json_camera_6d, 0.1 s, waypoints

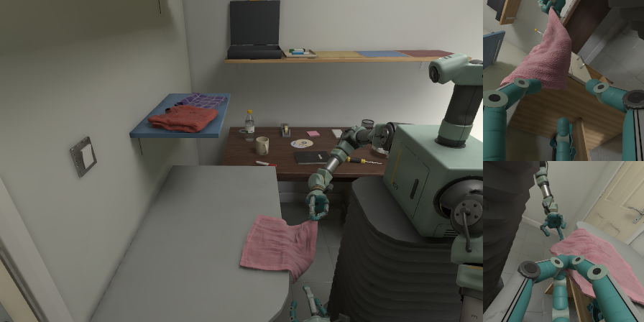R 297 229 1109, -26 54 -80, -96 -11 24, 0, tips 0 0 145, 2 9 149, -11 0 148. L 210 450 907, -7 -39 92, 90 37 22, 66, tips 0 41 147, 35 -20 147, -35 -21 147. Base. Camera 1543, -2 -88 -48
{"right": {"position": [0.297, 0.229, 1.109], "rotation": [-0.041, -0.835, -0.549, -0.964, -0.111, 0.241], "gripper": 0.000, "thumb": [0.000, 0.000, 0.145], "index": [0.002, 0.009, 0.149], "middle": [-0.011, 0.000, 0.148]}, "left": {"position": [0.210, 0.450, 0.907], "rotation": [0.423, -0.846, -0.325, 0.904, 0.367, 0.221], "gripper": 0.066, "thumb": [0.000, 0.041, 0.147], "index": [0.035, -0.020, 0.147], "middle": [-0.035, -0.021, 0.147]}, "base": [0.000, 0.000, 0.000]}

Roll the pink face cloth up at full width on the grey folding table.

{"right": {"position": [0.283, 0.236, 1.126], "rotation": [-0.032, -0.833, -0.552, -0.960, -0.127, 0.248], "gripper": 0.029, "thumb": [0.000, 0.017, 0.133], "index": [-0.024, -0.014, 0.125], "middle": [0.020, -0.011, 0.127]}, "left": {"position": [0.208, 0.454, 0.908], "rotation": [0.255, -0.892, -0.373, 0.966, 0.215, 0.147], "gripper": 0.066, "thumb": [0.000, 0.041, 0.147], "index": [0.036, -0.020, 0.147], "middle": [-0.036, -0.021, 0.147]}, "base": [0.000, 0.000, 0.000]}
